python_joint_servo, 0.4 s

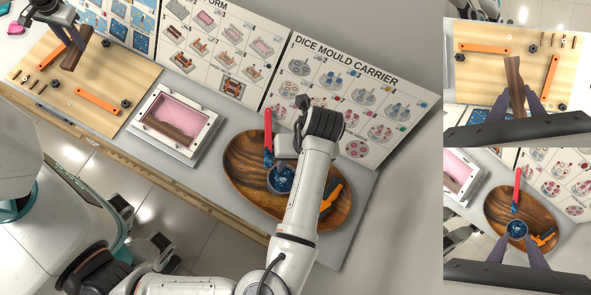R joints 129 47 -126 77 -64 91 -17, 515 -363 212, 0 0 -100, 63 -78 0, 45. L joints 111 74 -106 98 96 -93 -133, 435 435 118, 1 0 -100, -41 91 0, 41. Torso joints 381. Base. Camera 238 -361 962, 25 21 -94, 64 -77 0
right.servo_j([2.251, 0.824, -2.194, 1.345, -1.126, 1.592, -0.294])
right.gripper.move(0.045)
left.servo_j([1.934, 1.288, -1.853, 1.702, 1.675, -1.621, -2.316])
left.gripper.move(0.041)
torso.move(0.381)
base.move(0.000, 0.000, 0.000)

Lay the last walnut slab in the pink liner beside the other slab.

left.servo_j([1.930, 1.064, -1.867, 1.803, 1.744, -1.550, -1.640])
left.gripper.move(0.031)
